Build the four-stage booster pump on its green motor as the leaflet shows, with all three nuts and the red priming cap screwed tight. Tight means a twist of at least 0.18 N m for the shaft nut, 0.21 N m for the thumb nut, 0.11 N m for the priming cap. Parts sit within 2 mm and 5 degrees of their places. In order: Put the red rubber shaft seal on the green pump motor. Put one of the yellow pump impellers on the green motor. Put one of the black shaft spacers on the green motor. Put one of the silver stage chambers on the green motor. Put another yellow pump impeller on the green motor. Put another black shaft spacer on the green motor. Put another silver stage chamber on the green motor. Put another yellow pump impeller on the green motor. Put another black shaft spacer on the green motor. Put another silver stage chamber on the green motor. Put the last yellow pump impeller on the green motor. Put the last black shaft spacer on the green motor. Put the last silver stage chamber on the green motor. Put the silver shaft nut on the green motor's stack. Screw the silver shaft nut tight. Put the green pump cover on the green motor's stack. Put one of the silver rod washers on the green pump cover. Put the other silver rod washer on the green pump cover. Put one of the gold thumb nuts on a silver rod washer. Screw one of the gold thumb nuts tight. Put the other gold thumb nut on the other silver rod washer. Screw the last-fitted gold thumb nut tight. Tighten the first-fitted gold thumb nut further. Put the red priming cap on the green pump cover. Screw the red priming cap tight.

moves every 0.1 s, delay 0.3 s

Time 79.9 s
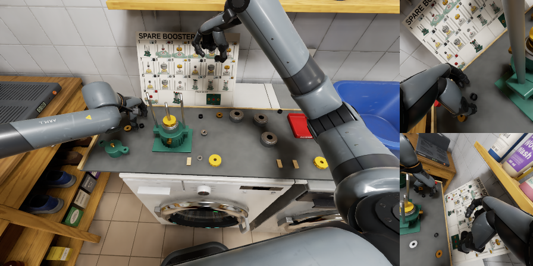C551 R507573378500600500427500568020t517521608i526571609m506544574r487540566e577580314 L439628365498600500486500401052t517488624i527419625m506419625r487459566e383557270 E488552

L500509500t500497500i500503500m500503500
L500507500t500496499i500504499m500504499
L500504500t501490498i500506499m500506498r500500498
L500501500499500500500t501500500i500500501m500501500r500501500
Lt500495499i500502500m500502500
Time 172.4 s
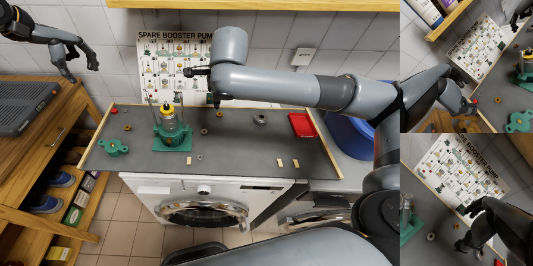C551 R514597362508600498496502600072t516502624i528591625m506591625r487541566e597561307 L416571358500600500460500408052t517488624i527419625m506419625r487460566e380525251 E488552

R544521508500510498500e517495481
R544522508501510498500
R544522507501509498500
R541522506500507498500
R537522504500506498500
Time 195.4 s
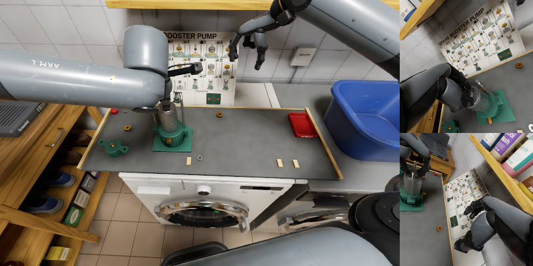C551 R534572374500600500427500568067t516505624i527588625m506589625r487541567e609551294 L474589347500600500522500403017t517471623i525437624m506436624r487460566e400523279 E488552

L500501501500545499500t501483494i499509497m500510496r500500497e491502490
L500501501500542500500r500500497
L500501501500540500500t501482494
L500500501500535499500i499507498m500509497r500499498e498522509
L500500500500520499500
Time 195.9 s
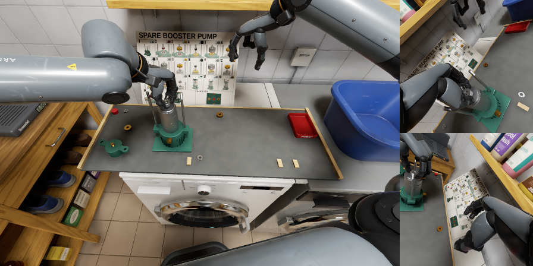C551 R534572374501600500427500568067t516505624i527588625m506589625r487541567e609551294 L474589347500600500446500416016t517469624i525437624m506436624r487460561e390525271 E488552

hold
L501500501499501500500r500499499
hold
hold
Lt501488497i500505499m500506498
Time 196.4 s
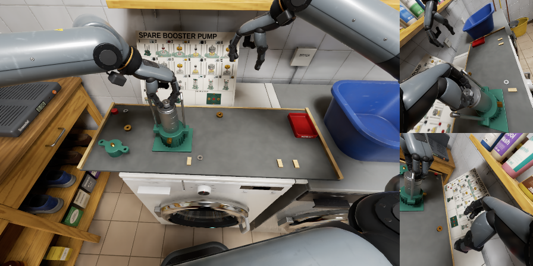C551 R534572374501600500427500568067t516505624i527588625m506589625r487541567e609551294 L474589347500600500413500451016t517469623i525437624m506436625r487459558e390531273 E488552

Lt500497500i500501500m500501500
Lt500501500i500499500m500499500
Lt500501500i500498500m500498500
Lt500501500i500498500m500498500
Lt500501500i500497500m500497500
Lt500505499i500495500m500495500r500501503
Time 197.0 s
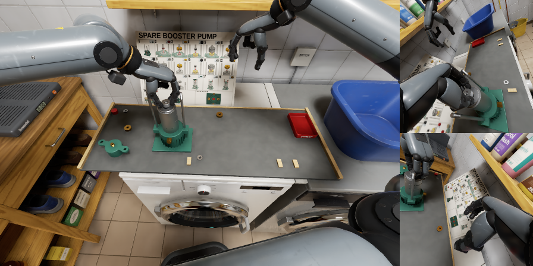C551 R534572374501600500427500568067t516505624i527588625m506589625r487541567e609551294 L473589347500600500413500451018t517471624i525437625m506435625r487458557e389531273 E488552

Lt499506499r500501505
Li500497500r500502506
L500500499t500501500i500498500r500501506
L500500499500495500500
L500500500500480500500
L500500500500466500500r500500501
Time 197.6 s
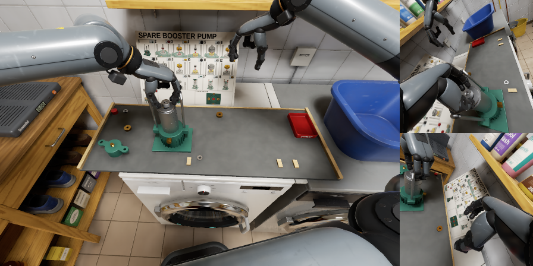C551 R534572374500600500427500568067t516505624i527588625m506589625r487541567e609551294 L474589347500600500413500451031t517478623i526431625m506429625r487459562e389531273 E488552

L501500499500460500500r500500501
L501499499501459500500
L501500500501458501500
L501500501500456501500
L501500501500455500500e522493520
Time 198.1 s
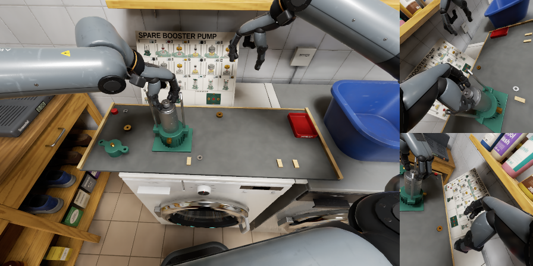C551 R534572374501600500427500568067t516505624i527588625m506589625r487541567e609551294 L473589347500600499441500419031t517477623i526429625m506429625r487460566e389527271 E488552

L501500501501456501500
L500499500501470501500
L500499499500488501500
hold
hold
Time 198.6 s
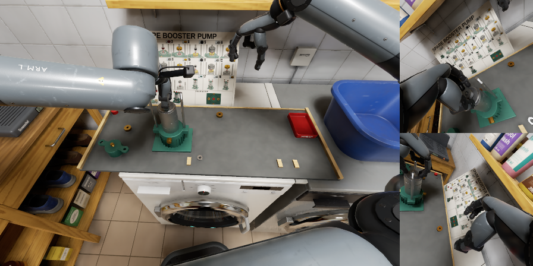C551 R534572374501600500427500568067t516505624i527588625m506589625r487541567e609551294 L474589347501600500519500402031t517477623i526429625m506429625r487460567e398524279 E488552

hold
hold
Lt500496500i500504500m500505500
hold
Lt500496500i500505500m500506500
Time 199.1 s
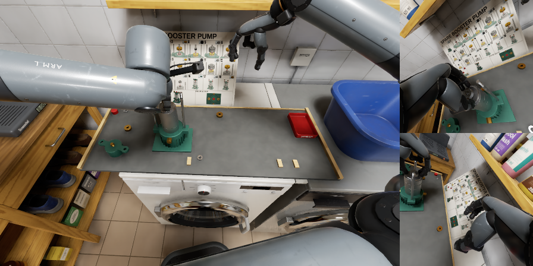C551 R534572374501600500427500568067t516505624i527588625m506589625r487541567e609551294 L474588347500600500529500404031t517477623i526429625m506429625r487460567e401524281 E488552

L500500500t500496500i500505500m500506500
Li500505500m500506500
Lt500501500i500505500m500501500
Lt500495499i500502499m500503498
Lt501488497i500504498m500506497r500500497
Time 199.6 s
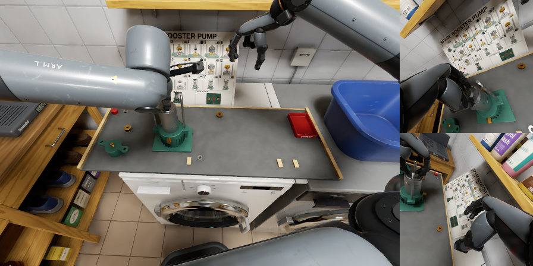C551 R534572374501600500427500568067t516505624i527588625m506589625r487541567e609551294 L474588347500600500529500404021t517473623i525435625m506435625r487460567e401524281 E488552

Lt502481494i499507497m500509496
Lt502483495r500500497
L500500500500503500500t502483495i499509498m500509496r500500497
L500500500500509500500r500500497
L500500500500520499500r500500497e486502488
L500500499499537499500r500500497
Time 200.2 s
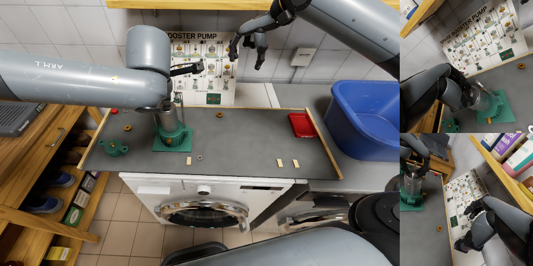C551 R534572374501600500427500568067t516505624i527588625m506589625r487541567e609551294 L474589347500600500529500404017t517470623i525436624m506437625r487460564e400524281 E488552

L500500499500548499500
L500501499500549499500m500509497r500499498e482504482
L500501499500546499500
L500501499500543500500
L499501500500541500500t501483495r500499499
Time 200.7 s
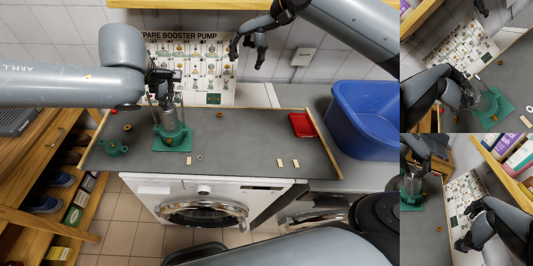C551 R534572374500600500427500568067t516505624i527588625m506589625r487541567e609551294 L474588347500600500478500402017t517471623i525437625m506438624r487460559e392526274 E488552

L500501500500535500500e499521509
L500500499500520500500
L500500499500507500500m500508497r500499499
hold
hold
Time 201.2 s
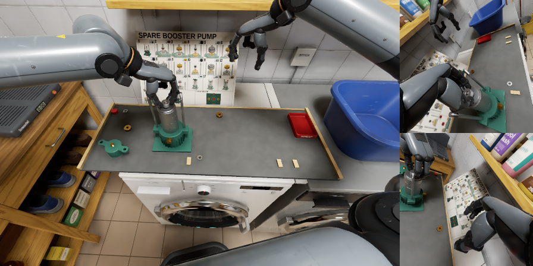C551 R534572374500600500427500568067t516505624i527588625m506589625r487541567e609551294 L473589347500600500416500446017t517471623i525437625m506438624r487458558e389531273 E488552

Lt501489497i500506498m500505498
Lt500497500i500501500m500501500
Lt500501500i500499500m500499500
Lt500501500i500499500m500499500
L500501500t500502500i500498500m500498500
Lt500502500i500497500m500498500
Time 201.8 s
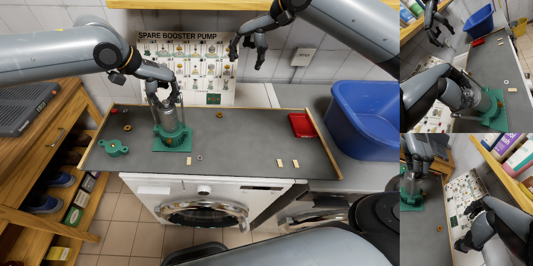C551 R534572374501600500427500568067t516505624i527588625m506589625r487541567e609551294 L473589347500600500413500451019t517472624i525436625m506437625r486457557e389533273 E488552

L500500500t500505500i501494500m500493500r500501503
Lr500502506
Lt500502500i500497500r500502507
Lm500499500r500501506
L500500500500495500500r500500504
L500500500500480500500
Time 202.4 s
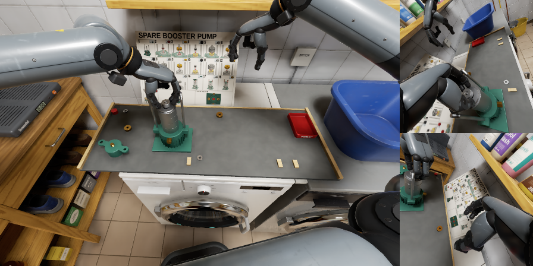C551 R534572374501600500427500568067t516505624i527588625m506589625r487541567e609551294 L473589347500600500413500451030t517477624i526430625m506430625r487459559e389533273 E488552

L500500500500466500500r500500502
L501499499500460500500
L501500499500459500500
L501500500501458500500
L500500501501456501500e515495515
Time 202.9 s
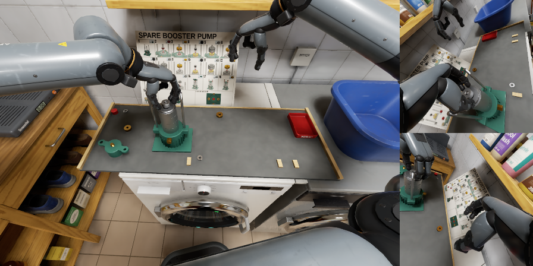C551 R534572374501600500427500568067t516505624i527588625m506589625r487541567e609551294 L473589347500600500430500429031t517477624i526429625m506429625r487459566e389530271 E488552

L501500501500455501500
L501500501500456501500e527492523
L501500501501470501500
hold
hold
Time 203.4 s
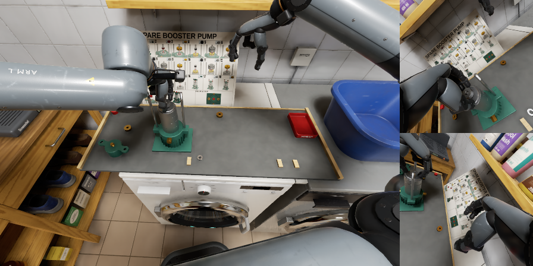C551 R534572374501600500427500568067t516505624i527588625m506589625r487541567e609551294 L474589347501600500503500400031t517477624i526429625m506429625r487460567e395527277 E488552

hold
hold
hold
Lt500495500i500505500m500505500
Li499506500m500506500
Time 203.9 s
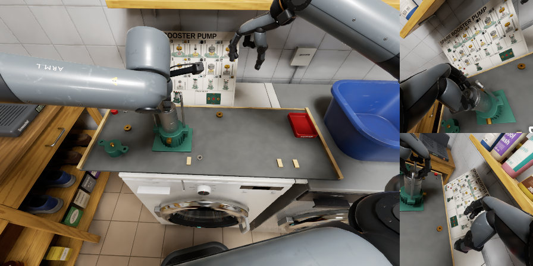C551 R534572374501600500427500568067t516505624i527588625m506589625r487541567e609551294 L474589348500600501529501404031t517477624i526429625m506429625r487460567e400526281 E488552

Lt500495500i499506500m500506500
Lt500496500i499506500m500506500
Lt500501500i499506500m500506500
Lt500499499i500502499m500502499
L500500499t501491498i500504498m500504498r500500498
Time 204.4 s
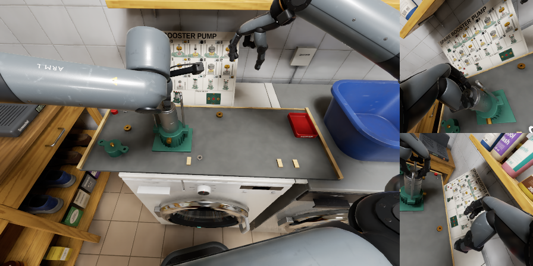C551 R534572374501600500427500568067t516505624i527588625m506589625r487541567e609551294 L474589348500600501528501404021t517473624i525435625m506435625r487460567e400526281 E488552

Lt501483495i499507497m500506496r500500497
L500499499500502500500t502481494i499509497m500508496
L500499499500509500500t502482495r500500497
L500499500500520499500i499510497m500509496r500500497
L500500499499537499500r500500497
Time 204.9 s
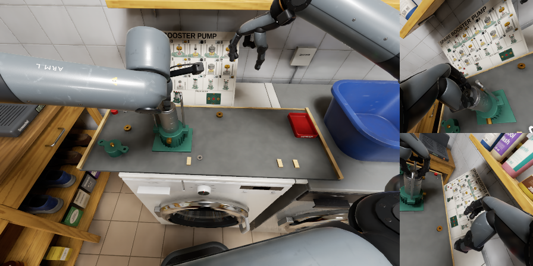C551 R534572374501600500427500568067t516505624i527588625m506589625r487541567e609551294 L474589347500600501528501404017t517471623i525437625m506437625r487460565e400526281 E488552

L500500499499548499500m500509497r500500497e476504477
L500500499500549499500
L500500499501546499500r500499497
L500500499500543499500
L500500499500541500500
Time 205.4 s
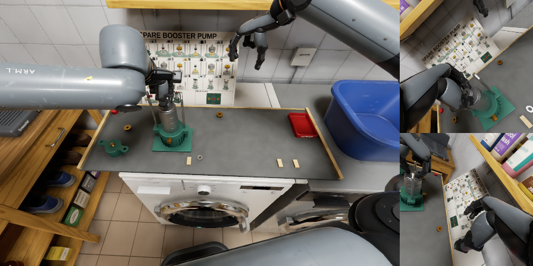C551 R534572374500600500427500568067t516505624i527588625m506589625r487541567e609551294 L474589347500600499478499402016t517470623i525438624m506437624r487460561e392528274 E488552

L500500499500535500500t501484495r500499498e500518508
L500500499500520500500
L501500499500507500500
hold
hold
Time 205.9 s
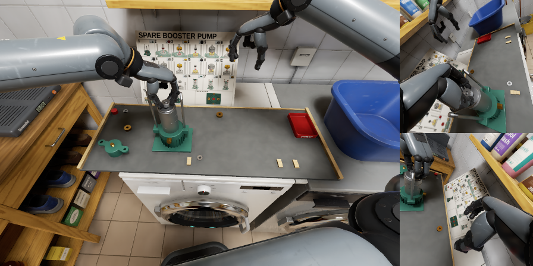C551 R534572374501600500427500568067t516505624i527588625m506589625r487541567e609551294 L473589347500600500416500446016t517470623i525438624m506438625r487458558e389533273 E488552

Lt500489497i500506499m500506498
Lt500497500i500501500m500501500
Lt500501500i500499500m500499500
L500500499t500501500i500498500m500499500
Lt501501500i500498500m500498500
